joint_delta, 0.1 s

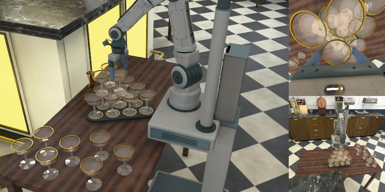R joints 31 9 28 129 -6 43 14, 417 -28 248, 0 1 -100, -23 -97 -1, 98. Torso joints 594. Base. Camera -194 1251 1015, 29 -79 -54, -94 -35 1

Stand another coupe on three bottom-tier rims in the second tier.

R505470503483523543481509 B500500500
